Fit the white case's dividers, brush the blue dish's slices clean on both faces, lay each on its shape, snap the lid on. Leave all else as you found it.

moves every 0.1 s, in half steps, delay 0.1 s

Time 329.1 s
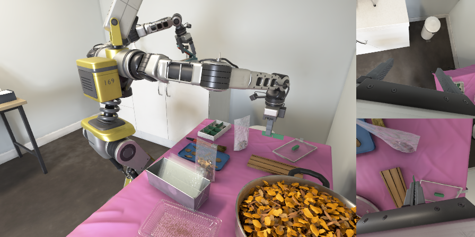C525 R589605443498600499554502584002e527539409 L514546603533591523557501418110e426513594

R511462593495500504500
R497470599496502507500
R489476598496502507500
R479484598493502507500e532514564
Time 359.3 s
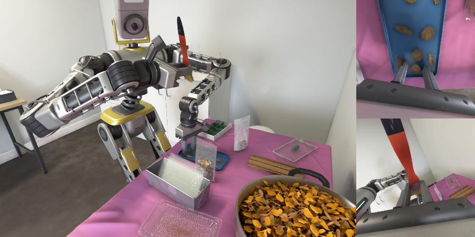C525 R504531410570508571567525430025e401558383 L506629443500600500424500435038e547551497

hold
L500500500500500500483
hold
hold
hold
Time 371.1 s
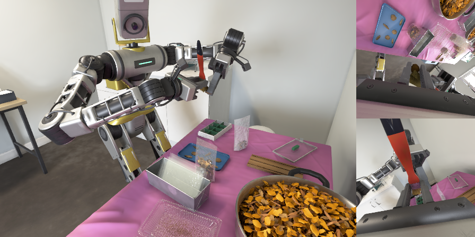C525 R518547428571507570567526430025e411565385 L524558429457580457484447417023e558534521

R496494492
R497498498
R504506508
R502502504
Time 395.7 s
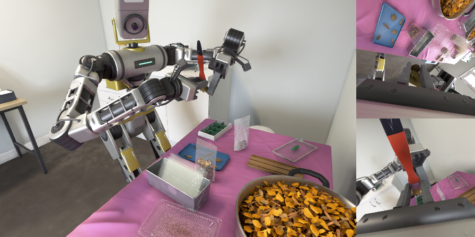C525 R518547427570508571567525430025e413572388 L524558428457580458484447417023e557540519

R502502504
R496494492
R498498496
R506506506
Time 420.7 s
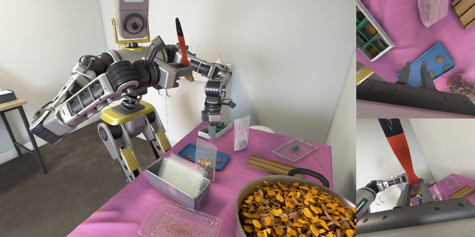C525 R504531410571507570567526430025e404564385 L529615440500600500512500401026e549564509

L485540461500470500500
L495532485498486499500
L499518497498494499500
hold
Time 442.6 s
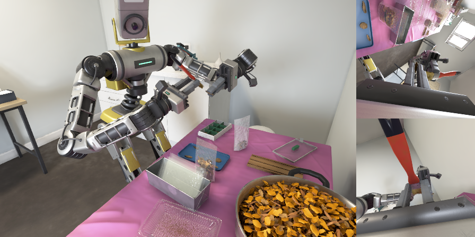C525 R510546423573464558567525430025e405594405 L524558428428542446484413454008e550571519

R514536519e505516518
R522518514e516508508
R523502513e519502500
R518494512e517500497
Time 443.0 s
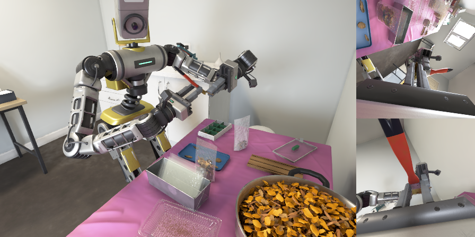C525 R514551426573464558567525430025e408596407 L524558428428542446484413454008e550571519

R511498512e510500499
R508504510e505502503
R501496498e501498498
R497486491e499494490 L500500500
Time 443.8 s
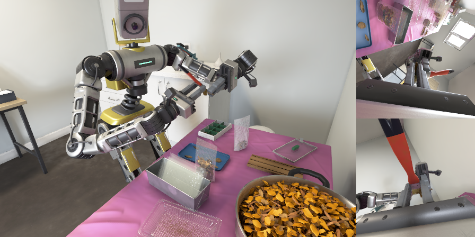C525 R516550428573464558567525430025e409596407 L524558428427542446484413454008e550571519

R499496497e498498499
R503512507e500506507
R501504503e499504502
R497488493e498494492
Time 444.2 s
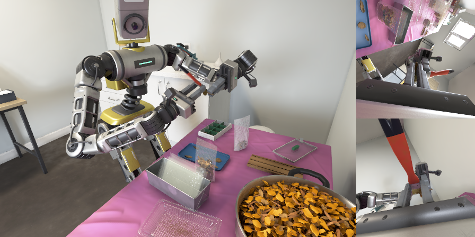C525 R516550428573464558567525430025e409596407 L524558428427542446484413453008e550571519

R499496497
R503512507
R501504503
R497488493
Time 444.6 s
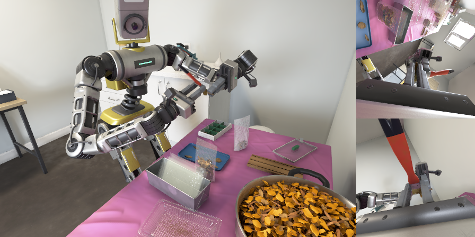C525 R516550428573464558567525430025e409596407 L524558428427542446484413453008e550571519

R499496497
R503512507
R501504503
R497488493
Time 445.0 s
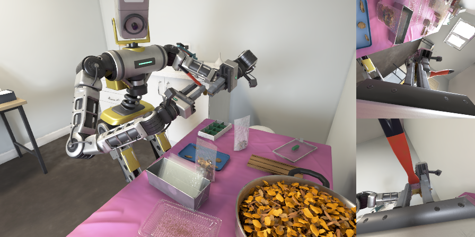C525 R516550428573464558567525430025e409596407 L524558428427542446484413453008e550571519

R499496497
R503512507
R501504503
R497488493
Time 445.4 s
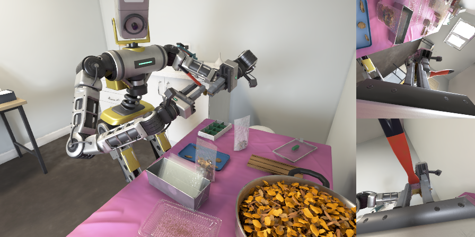C525 R516550428573464558567525430025e409597407 L524558428427542446484413453008e550571519

R499496497
R503512507
R501502503
R497486493
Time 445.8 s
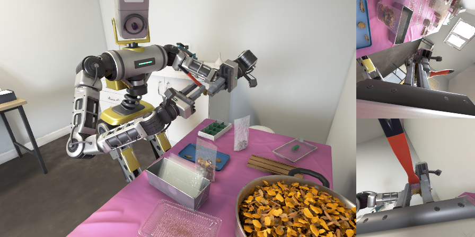C525 R516550428573464558567525430025e410597408 L524558428427542446484413453008e550571519

R499496497e499496494
R504512508e498504503
R502504501e499500502
R497488493e497494493
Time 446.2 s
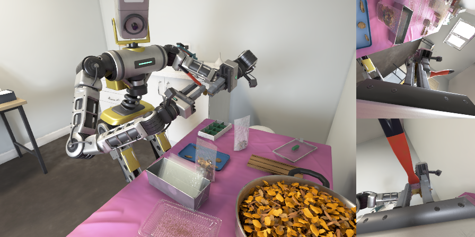C525 R516550428573464558567525430025e409596407 L524558428427542446484413453008e550570519

R498498499500500500500e499498497
R503512507
R502502501
R497488493
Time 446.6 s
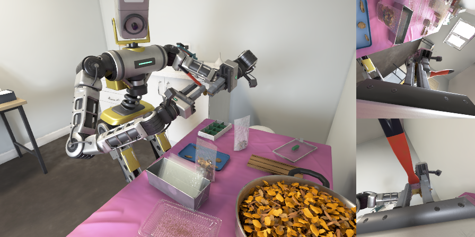C525 R516550428573464558567525430025e409596407 L524558428427542446484413453008e550571519

R498498499
R503512507
R501502503
R497488493
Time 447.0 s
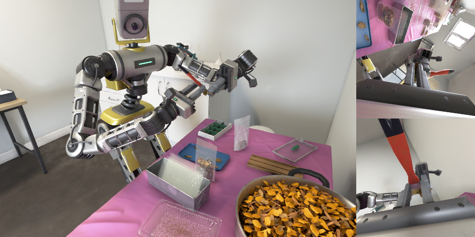C525 R516550428573464558567525430025e409596407 L524558428427542446484413453008e550571519

R499496497
R503512507
R501504503
R497488493
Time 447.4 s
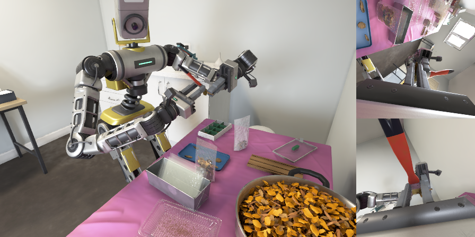C525 R516550428573464558567525430025e409597407 L524558428427542446484413453008e550571519

R499496497
R504512508
R501502503
R494488491
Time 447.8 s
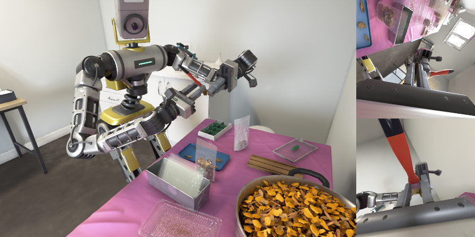C525 R516550428573464558567525430025e410597408 L524558428427542446484413453008e550571519

R485498486
R479510484e477500502
R475486479e477488487
R477454477e486476474
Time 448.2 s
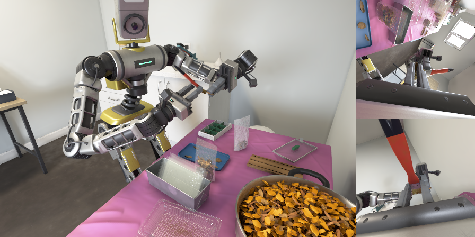C525 R512549424573464558567525430025e406595406 L524558428427542446484413453008e550571519

R487462484
R496486495
hold
hold
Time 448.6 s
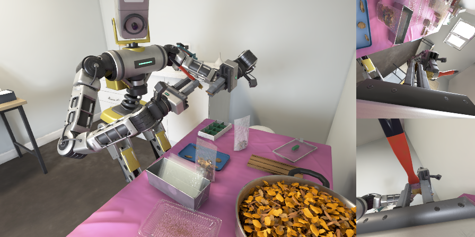C525 R510544422573464558567525430025e405593403 L524558428427542446484413453008e550571519

R503524509
R507546519
R514538519
R522518514
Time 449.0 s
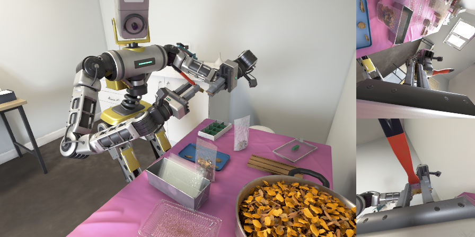C525 R512550425573464558567525430025e406596407 L524558428427542446484413453008e550571519

R523502513
R518494512
R512500510
R508504510
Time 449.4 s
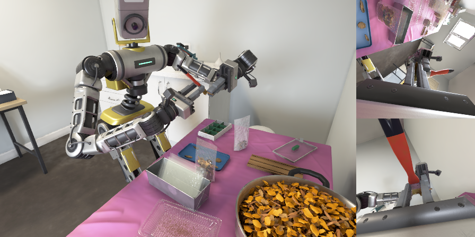C525 R516550428573464558567525430025e409597408 L524558428427542446484413453008e550571519

R501494498
R497484491e497488486
R499496497
R503512509
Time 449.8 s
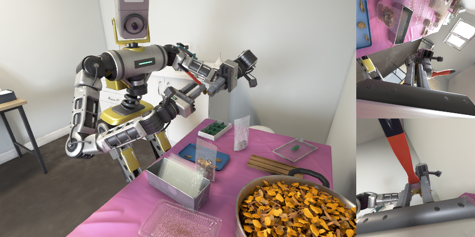C525 R516549427573464558567525430025e409596406 L524558428427542446484413453008e550570519

R501504503
R496488492
R499496497
R504512508
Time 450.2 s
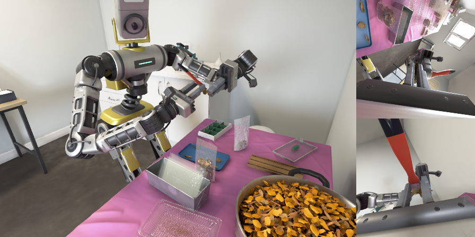C525 R516549427573464558567525430025e409596407 L524558428427542446484413453008e550570519

R501504503
R496488492
R499496497
R504512508
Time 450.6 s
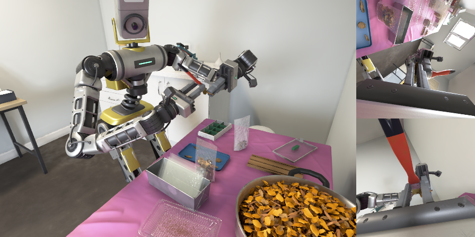C525 R516549427573464558567525430025e409596407 L524558428427542446484413453008e550570519

R501504503
R497488493
R499496497
R503512507
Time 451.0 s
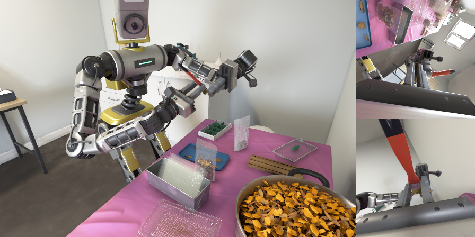C525 R516549427573464558567525430025e410596407 L524558428427542446484413453008e550570519

R501502503
R497488493
R499496497
R503512507e498502503
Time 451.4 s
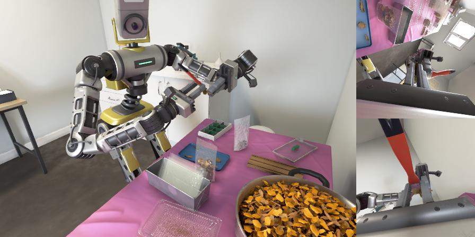C525 R516549427573464558567525430025e410596407 L524558428427542446484413453008e550570519

R501504503e497498498
R494488491
R485498486
R478512486
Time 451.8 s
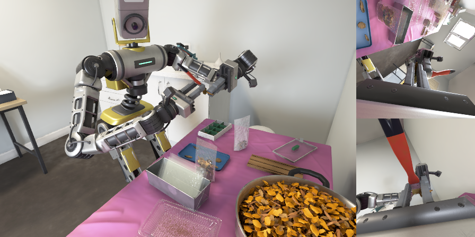C525 R514549426573464558567525430025e408596406 L524558428427542446484413453008e550570519

R475486479
R478452476
R487460484
hold
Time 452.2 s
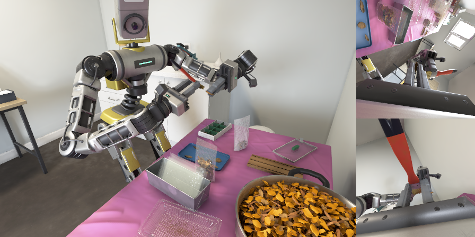C525 R510544422573464558567525430025e405593404 L524558428427542446484413453008e550570519

hold
R500500500
hold
hold
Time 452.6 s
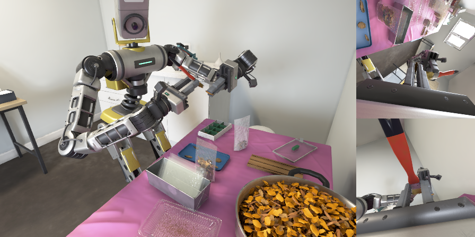C525 R510544422573464558567525430025e405593404 L524558428427542446484413453008e550570519

R499488494 L501512510510496499500
R494476487499500502500 L505526522523490498500
R491468477487494513500 L511548541540482497500
R487464472474490526500e488406423 L513568556555474496500
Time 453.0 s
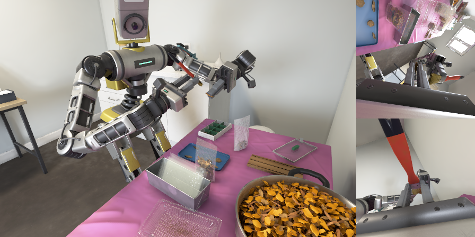C525 R509539419573469560568525431025e405588399 L525564433432552448487422438008e552570524

R481462464467488536500 L516580568562466493500e518480560
R476466460467488536500 L518584571564460490500
R480476468472492527500 L519586573563454488500
R488486478483494518500 L519586573559450486500
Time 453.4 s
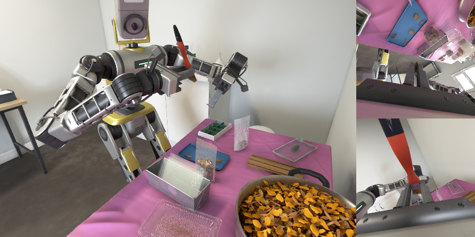C525 R505532412572503570567525430025e404567386 L529582448451578462507460409008e555566536

L519586573556446484500
R499498497 L520586568554444480500
L518588567549442477500
L519588563544440474500
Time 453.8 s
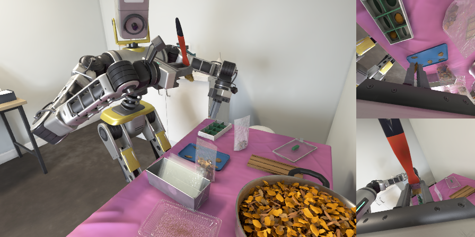C525 R504531410570507571567526430025e405565385 L533602464476595482544494410008e555565544

L519586555536440471500
L515580543530446472500
L509560527519466482500
L503540509508484491500
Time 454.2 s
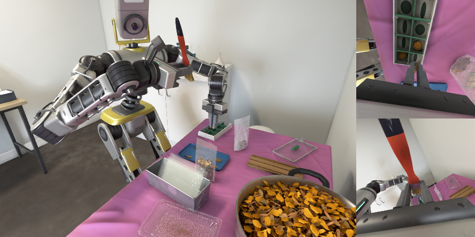C525 R504531410571507571567526430025e405565385 L536619473498600499573501432008e553569544

L502520501
hold
L500500500
L500500500500500500500
hold
L498508499
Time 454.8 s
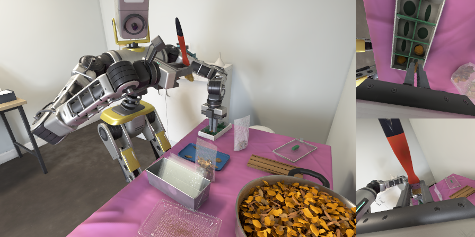C525 R504531410570507571567525430025e405565385 L536621474500600500575500434008e552570544

L497518501500498500500
L499524502
L500524500
L500522500
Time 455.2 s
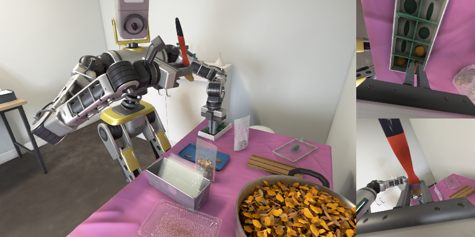C525 R504531410570507571567525430025e405565385 L536625474500600500576500435008e551572544

L500520500
L500512500
hold
L500500500
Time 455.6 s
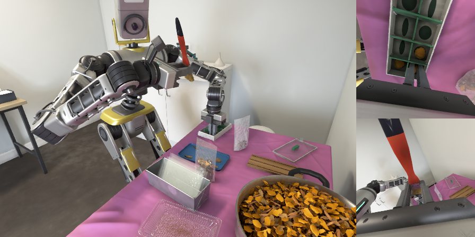C525 R504531410570507571567525430025e405565385 L536629474500600500576500435008e551573544

hold
R500500500499500502500 L500500500500500500507
hold
hold
hold
